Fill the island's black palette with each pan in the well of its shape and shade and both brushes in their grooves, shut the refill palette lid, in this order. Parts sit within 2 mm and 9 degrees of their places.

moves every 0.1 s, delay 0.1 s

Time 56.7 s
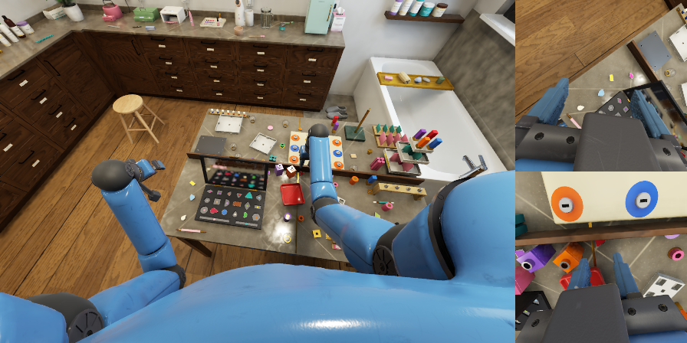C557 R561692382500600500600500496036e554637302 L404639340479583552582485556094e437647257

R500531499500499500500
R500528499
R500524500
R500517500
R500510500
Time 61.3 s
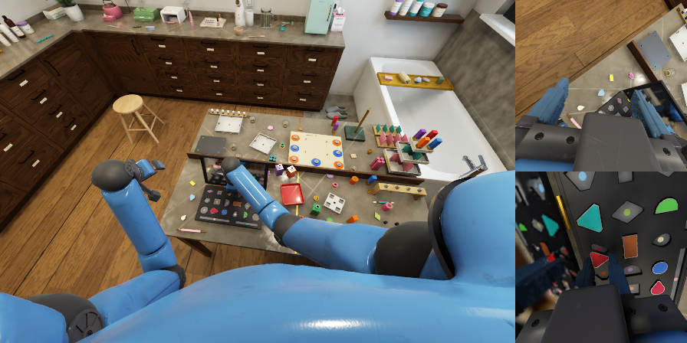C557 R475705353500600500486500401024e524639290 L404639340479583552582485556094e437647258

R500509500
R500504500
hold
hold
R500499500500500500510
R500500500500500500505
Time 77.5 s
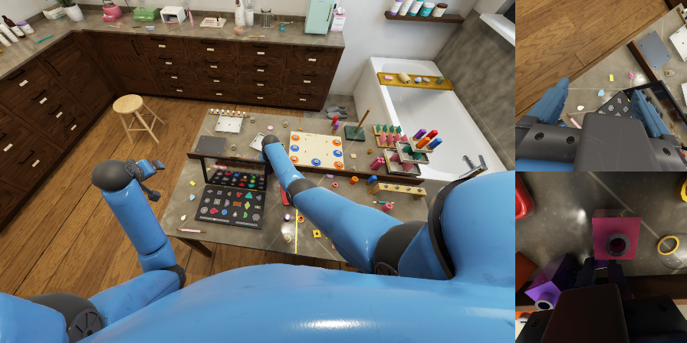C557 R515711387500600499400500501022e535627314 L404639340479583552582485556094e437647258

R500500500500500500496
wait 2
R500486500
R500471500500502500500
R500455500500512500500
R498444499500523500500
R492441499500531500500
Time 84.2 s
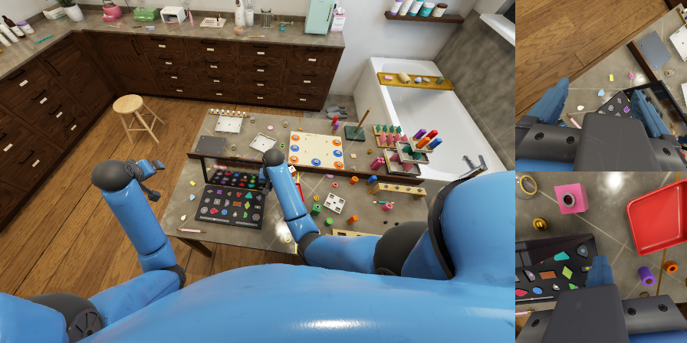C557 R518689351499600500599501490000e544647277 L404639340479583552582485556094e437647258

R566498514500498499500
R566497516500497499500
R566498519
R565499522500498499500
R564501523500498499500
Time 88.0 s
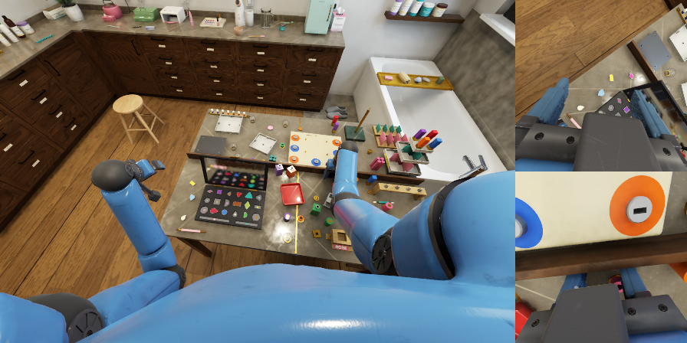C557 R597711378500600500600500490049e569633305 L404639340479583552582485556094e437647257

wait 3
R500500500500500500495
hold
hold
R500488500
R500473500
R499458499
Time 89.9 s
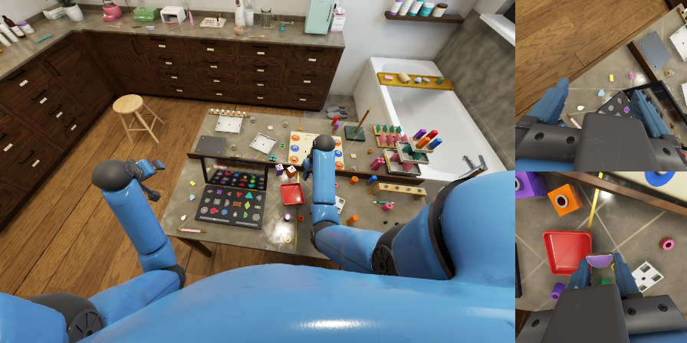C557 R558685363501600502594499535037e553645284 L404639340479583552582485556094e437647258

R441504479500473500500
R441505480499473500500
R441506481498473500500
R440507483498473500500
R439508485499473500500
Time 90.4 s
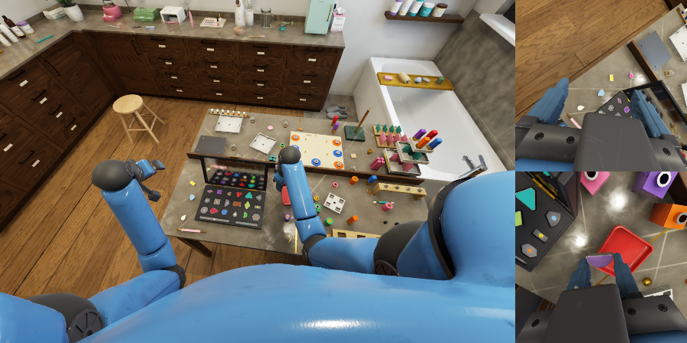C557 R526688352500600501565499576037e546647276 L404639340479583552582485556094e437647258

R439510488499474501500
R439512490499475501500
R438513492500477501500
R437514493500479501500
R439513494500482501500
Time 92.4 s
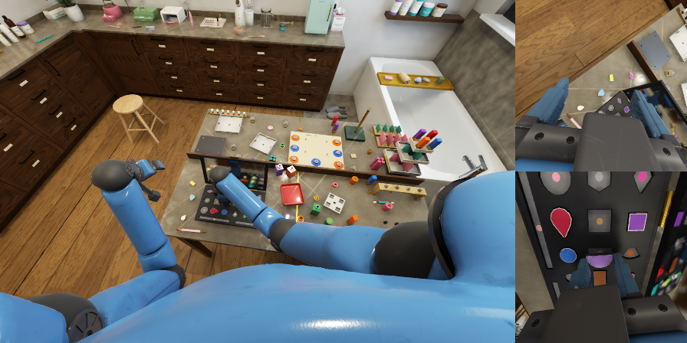C557 R465706343500600499497501600037e521639286 L404639340479583552582485556094e437647258

R500504499
hold
R500501499500500500500
hold
R500500499
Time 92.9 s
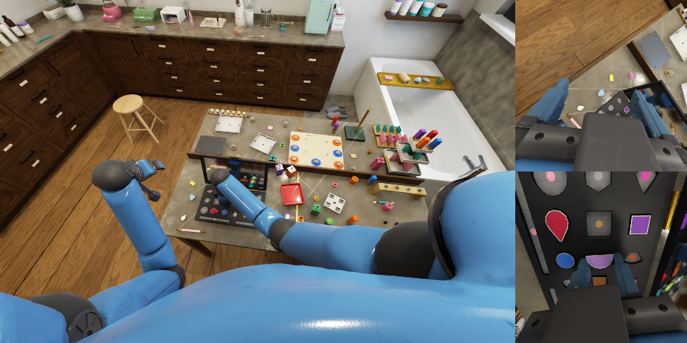C557 R465709343500600500497500600037e521639286 L404639340479583552582485556094e437647258

R500499499
R500498499
hold
R499498499
R499499500
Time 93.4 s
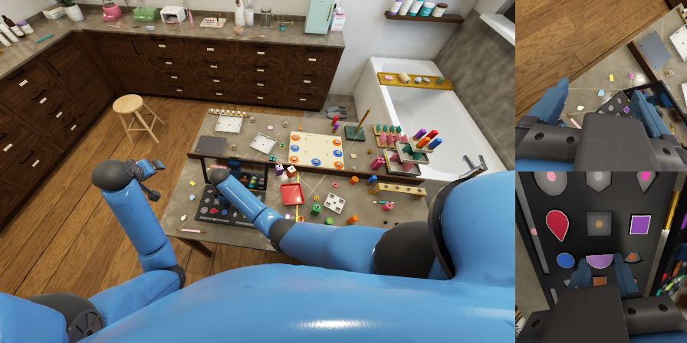C558 R465708343500600500497500600037e521639286 L404639340479583552582485556094e437647257

R499500500
R499501500
hold
hold
hold
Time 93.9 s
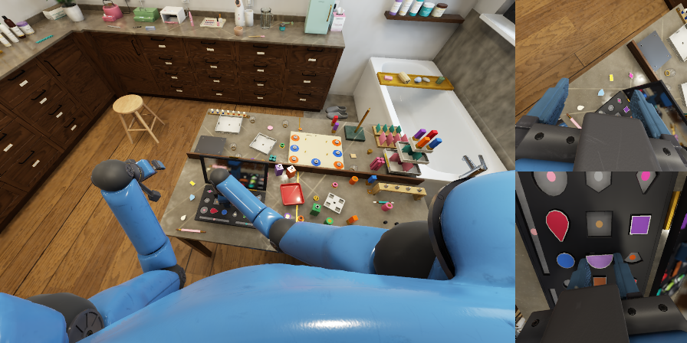C557 R465708343500600500497500600037e521639287 L404638340479583552582485556094e437647258

R499501500500500500510
R499501500500500500505
hold
hold
hold
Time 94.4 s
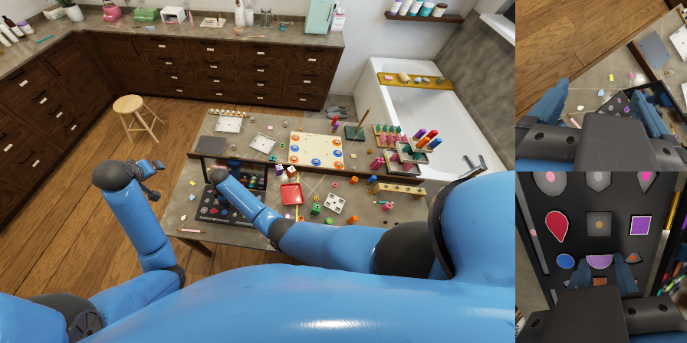C557 R465709343500600500497500600043e521639287 L404639340479583552582485556094e437647258

hold
hold
hold
R503490499 L502508505498503501460
R508481497500501500500 L504517510495507503460
R523477490501504500500 L507528517490514505460
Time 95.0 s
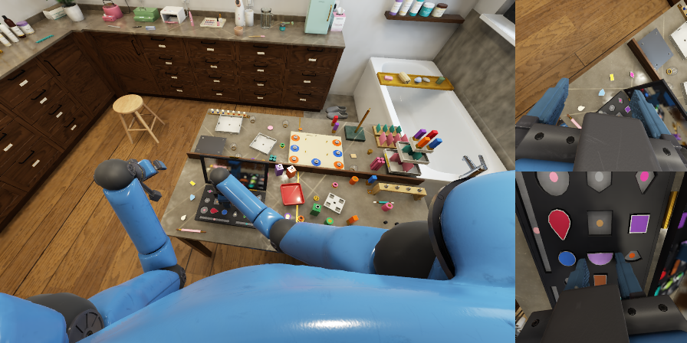C557 R466706342500600500497500600042e521639286 L405641342480584551584487553094e437647258

R540476484501508500500 L509536522485522507500
R550477479501511501500 L511539524482528508500
R554479478501512501500 L511539523481531508500
R555481477501514500500 L510538522482533506460
R556483477501515500500 L509537522482535504473
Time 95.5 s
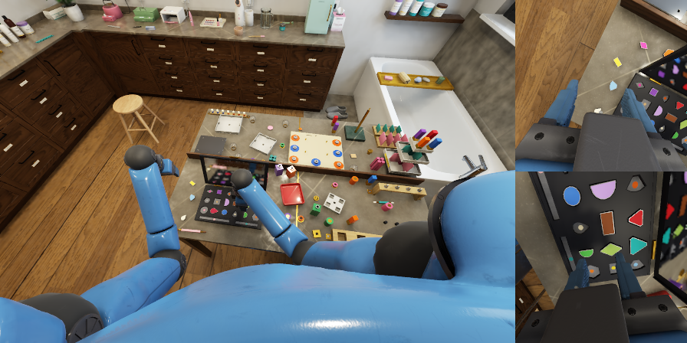C557 R489693333498600503515498599042e538647272 L410662354488594531599510508060e436644267

R556486477501516500500 L509538522483535502500
R556489477502516500500 L509538522484534500500
R557491477502515500500 L510538523486531499500
R558492477501514500500 L509536522489526498500
R556492477501513500500 L507528516493517498500
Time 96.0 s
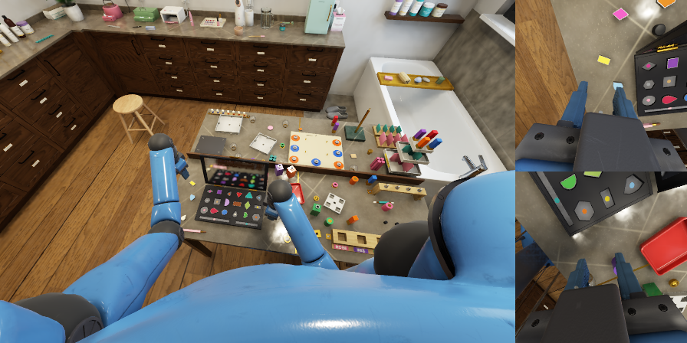C557 R520686320498600506543495590042e555649250 L415683367498600505584504445040e434636284

R551491479501510500500 L504518510497509499500
R538492483501507500500 L502508505499504499500
R524494489
R512497495
R504499499500501499500
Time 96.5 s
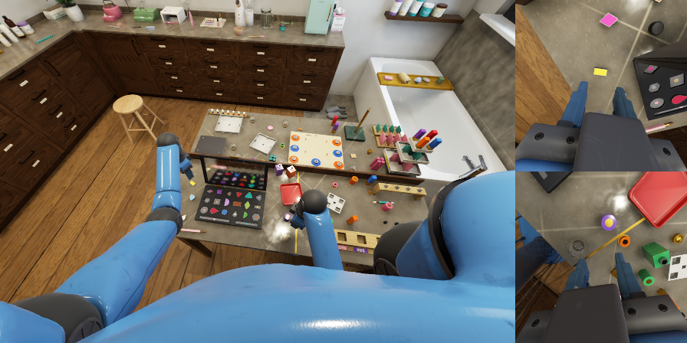C557 R540682311498600508555495584042e556646231 L417690371500600500576499435040e433630293

hold
hold
hold
hold
L500507499500499500500
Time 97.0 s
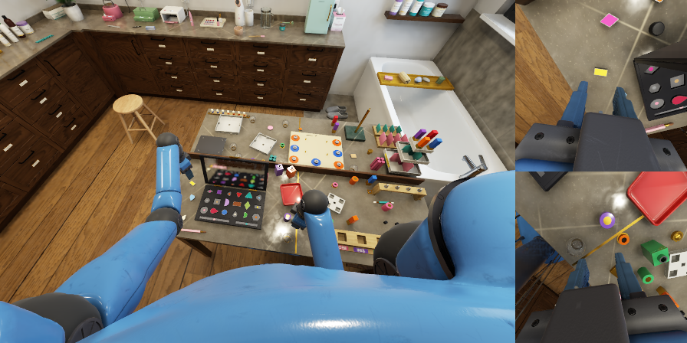C557 R541682311499600508555494583042e555646230 L417690370500600500576500435040e433630292

L499517499500498500500
L499529499500498500500
L499537500500498500500
L500535500
L500527500
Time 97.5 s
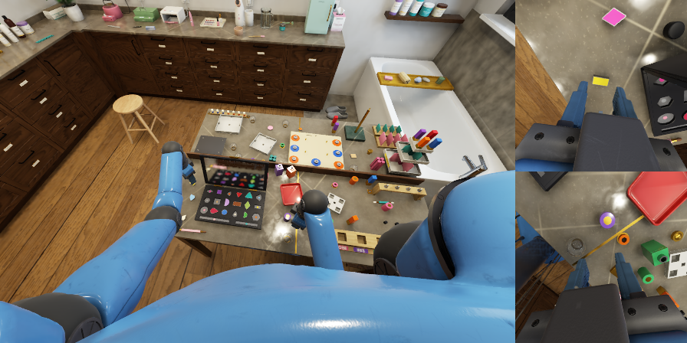C557 R541682311499600508555494583042e556646230 L417704370500600499578499437040e433630293

L500517500
L500510499
L500505499
L500501500
hold
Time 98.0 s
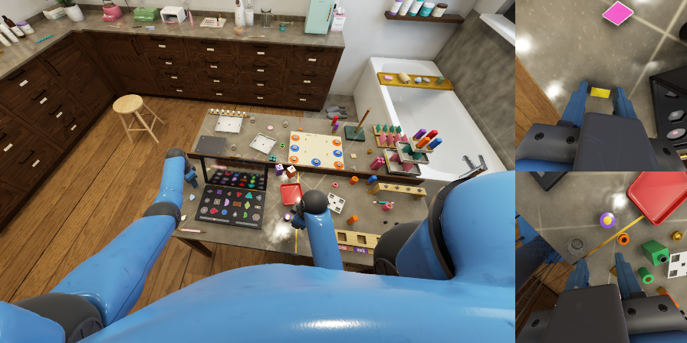C557 R541682311499600508555494583042e556646230 L417711370500600500578499437040e432628296

hold
hold
L500500500500500500483
hold
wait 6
L500488500
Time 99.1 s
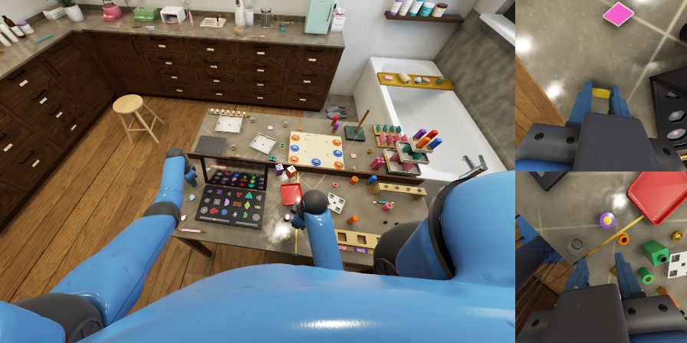C557 R541682311499600508555494583042e556646230 L417711370500600500578499437027e432627296

L500474500
L501459499
L504449498500499500500
L515452493500497500500
L529462488499495500500
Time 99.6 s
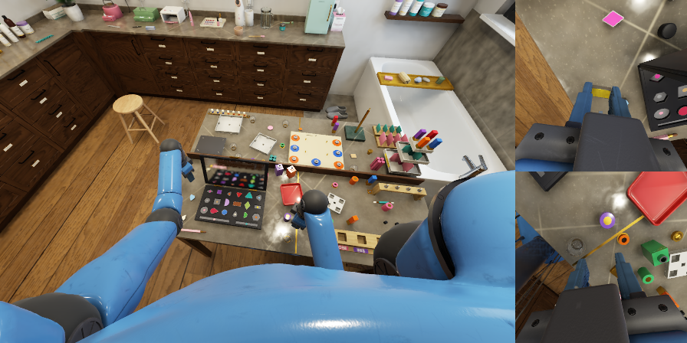C557 R541682311499600508555494583042e556646230 L417694370500600500578500438027e433631292

L543475483499493500500
L553484480499492500500
L558492477499491500500
L559497477500489500500
L558503477500488499500
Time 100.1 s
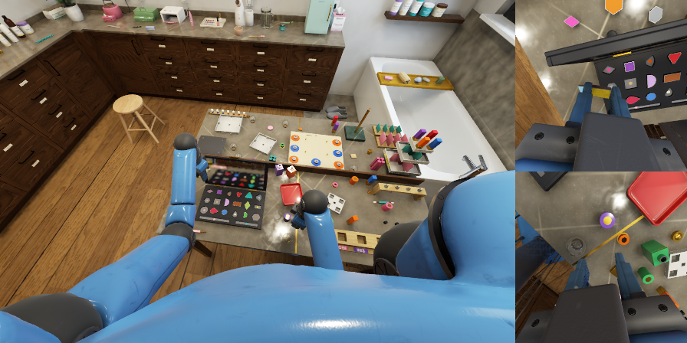C557 R541682311499600508555494583042e556646230 L441681361499600500586501449027e443638282

L558508477500488499500
L556513478499488499500
L556517478499489499500
L555522479500489499500
L554524480500490500500
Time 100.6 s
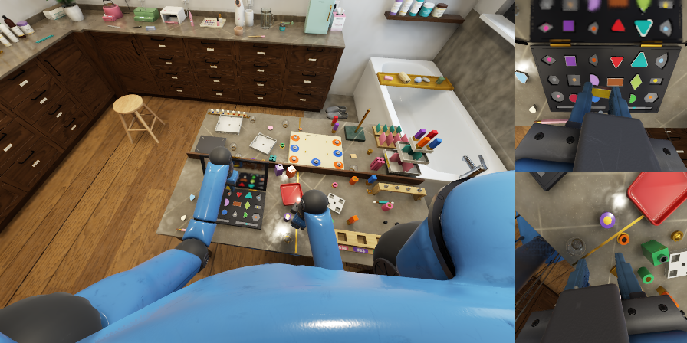C557 R541682311499600508555494583042e556646230 L472686348500600500595500469027e453643272

L551523480500492500500
L547521481500493499500
L536516486500495499500
L524510491
L512505496500499499500
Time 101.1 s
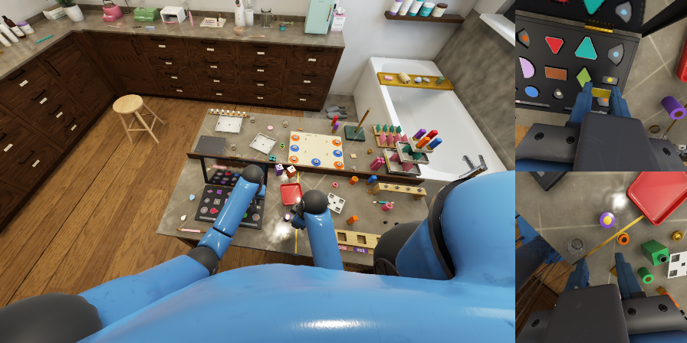C557 R541682311499600508555494583042e555646231 L498698338499600500599501484027e460643267

hold
hold
hold
L499505499
L499511500
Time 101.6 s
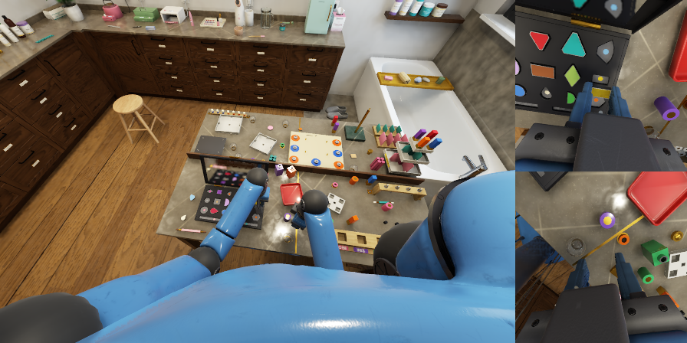C557 R541682311499600508555494583042e556646230 L501699337500600500599500485027e461643267

L499517500
L499519501
L499515500
L500509500
hold
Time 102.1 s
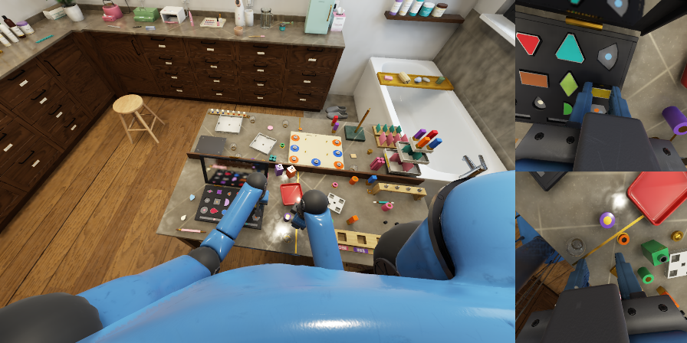C557 R541682311499600508555494583042e556646230 L500707337500600500599500485027e461643267

L500501500
L500500500
hold
L500500500500500500510
L500500500500500500505
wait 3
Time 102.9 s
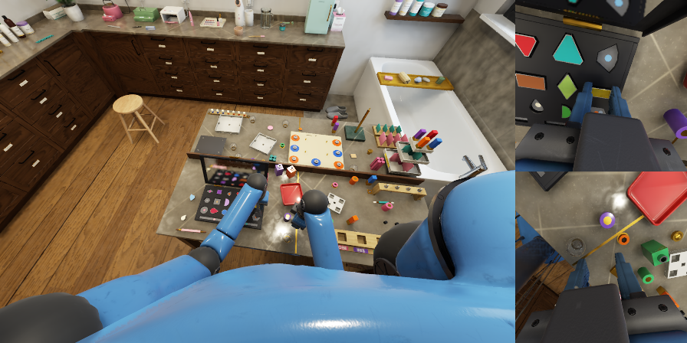C557 R541682311499600508555494583042e556646230 L500709337500600500599500485027e461643267

hold
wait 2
L497491499500499500500
L492482498500497500500
L475479496500491500500
L456480493500485500507
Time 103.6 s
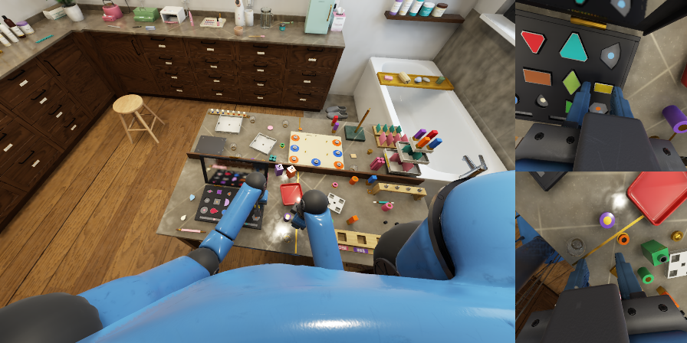C557 R541682311499600508555494583042e555646230 L499705336500600500599500487032e460644266

L446482491500479500500
L443484491500474500500
L443486492499471501500
L444488492499470501500
L444489492500469501500
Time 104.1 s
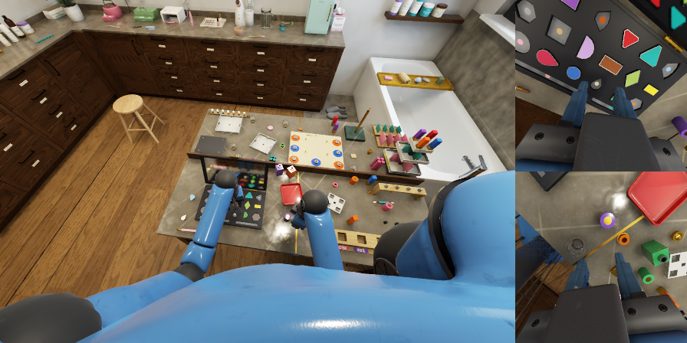C557 R541682311499600508555494583042e556646231 L471695333501600500596499528039e450648256

L444490491500468501500
L443492491500468500500
L441493491500469500500
L440495491500471501500
L441499491500473501500
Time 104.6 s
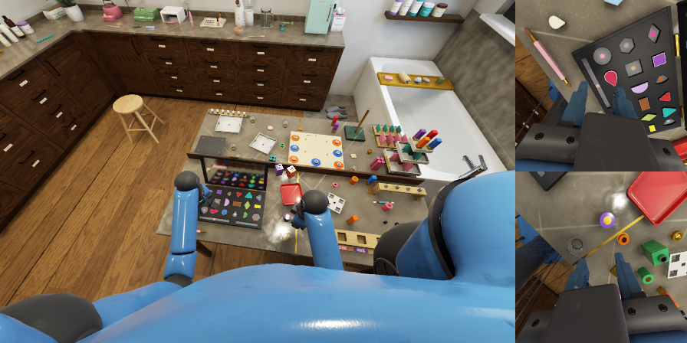C557 R541682311499600508555494583042e556646230 L440690328501600501564499577039e444649250

L448507492500478501500
L457517493499484501500
L473531496499491501500
L489541498
L497537499
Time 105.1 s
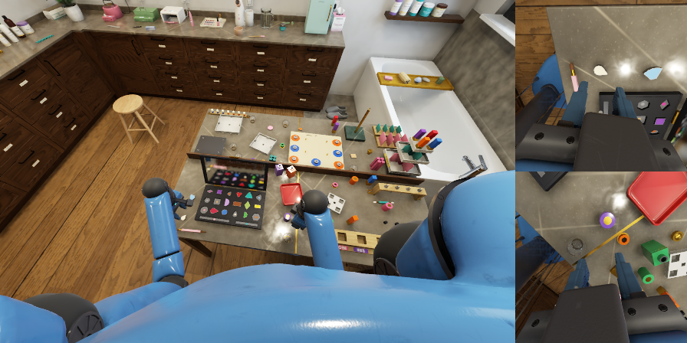C557 R541682311499600508555494583042e556646230 L416697325500600500533500594039e441649249

L500528500500500500500
L500518500
L500510500
L500505500
hold
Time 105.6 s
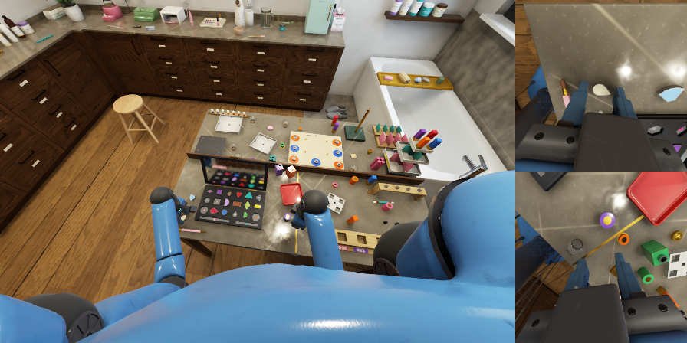C557 R541682311499600508555494583042e556646230 L415711324500600500533500594039e441649249

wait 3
L500499500500500500483
hold
hold
L500500500
hold
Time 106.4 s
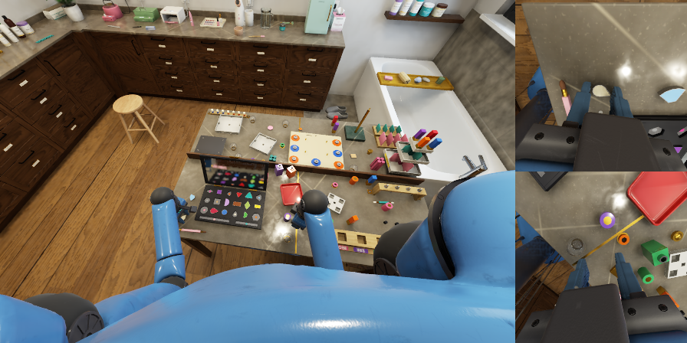C557 R541682311499600508555494583042e556646230 L415711324500600500533500594027e441649249

hold
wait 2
L500488500
L500474500
L500458500
L502448500501499500500
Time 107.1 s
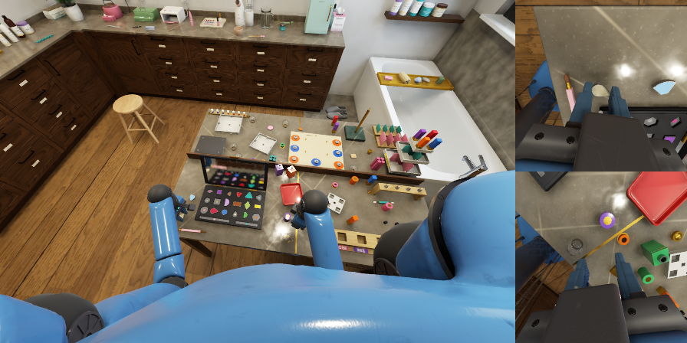C557 R541682311499600508555494583042e556646230 L415703324500600500533500594027e441649249

L509454501503498501500
L520469501504496501500
L535488502501493500500
L547504504499490499500
L555513505497487498500
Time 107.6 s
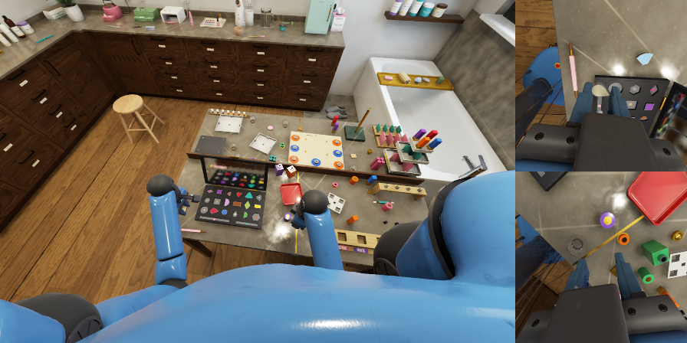C557 R541682311499600508555494583042e556646231 L427687325499600504525497597027e442649248

L559516504497486498500
L560516504498485499500
L560516504499485499500
L558515505500487499500
L554514504500490499500
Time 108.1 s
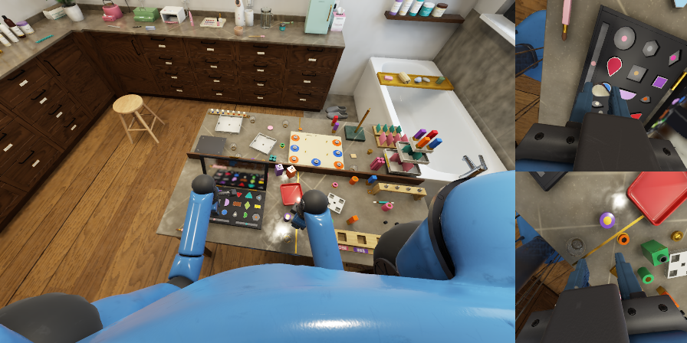C557 R541682311499600508555494583042e556646230 L459695327499600500498500600027e446649249

L541510503500493499500
L527507503500496499500
L513504501
L503501500
hold
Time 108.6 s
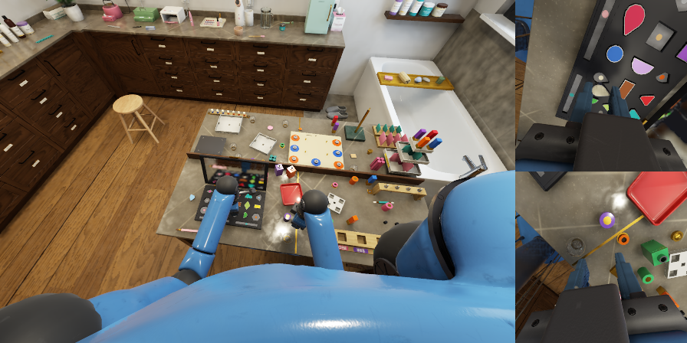C557 R541682311499600508555494583042e555646230 L474699328500600499489500599027e449648253

hold
L500506500
L500512500
L500517500
L500519500
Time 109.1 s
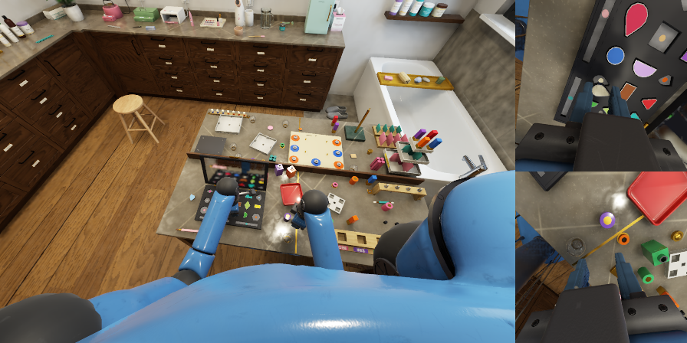C557 R541682311499600508555494583042e555646230 L474703328500600500489500599027e449648253

L500515500
L500509499
L500504499
hold
hold
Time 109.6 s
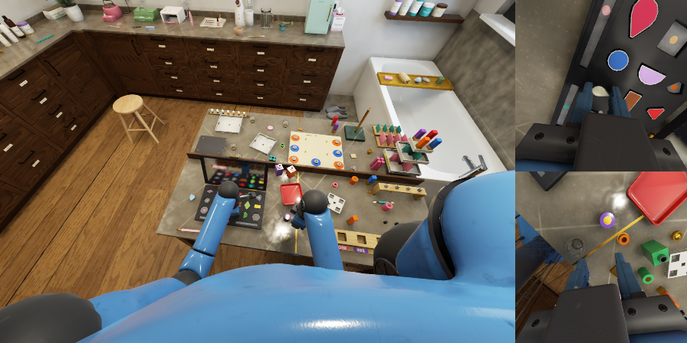C557 R541682311499600508555494583042e555646231 L475709328500600500489500599026e449648253

L499499500
L499498500
hold
L498499500
hold
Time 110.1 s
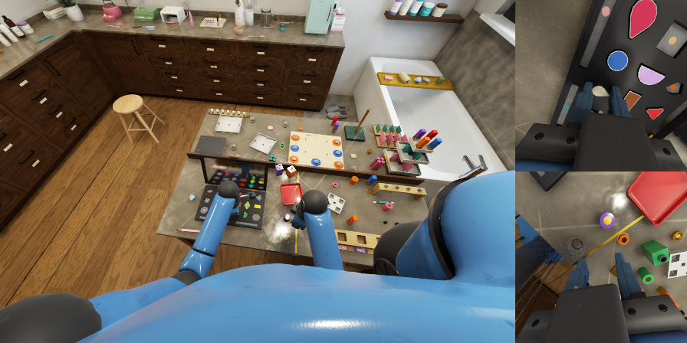C557 R541682311499600508555494583042e556646230 L474708328500600500489500599027e449648252

L499501500
L499502500
L499502500
hold
hold
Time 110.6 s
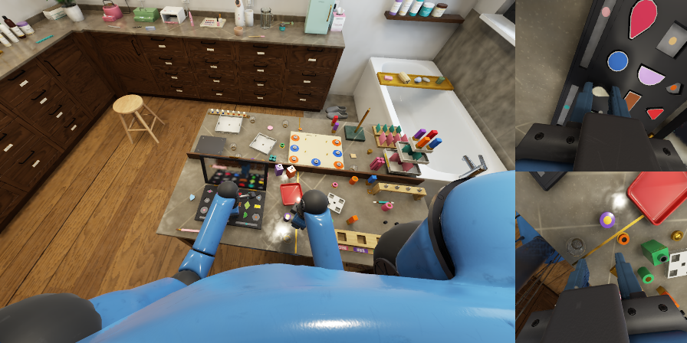C557 R541682311499600508555494583042e555646231 L474708328500600500489500599026e449648253

L499500500
L499498500
L500498500
L502499500501499500500
hold
L501501500500500500500
L501502500
